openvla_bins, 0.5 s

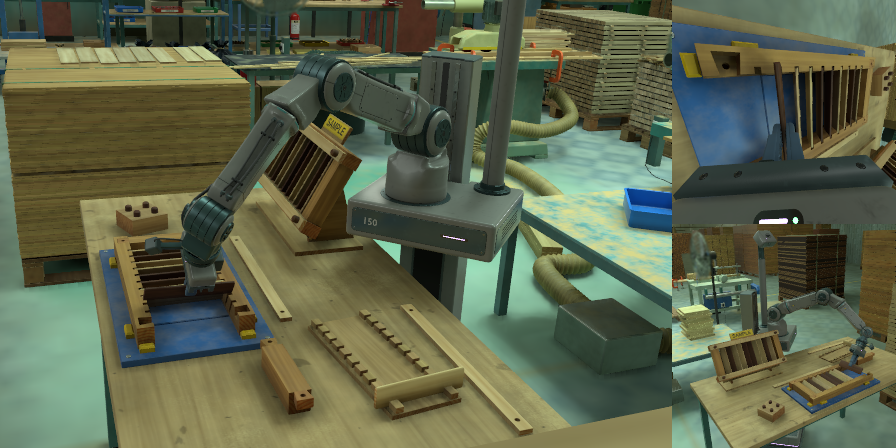R -284 123 1511, -29 57 77, -26 -82 51, 6. Base. Camera 754, 4 -94 -35

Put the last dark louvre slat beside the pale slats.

126 137 142 127 129 127 0 128 128 128
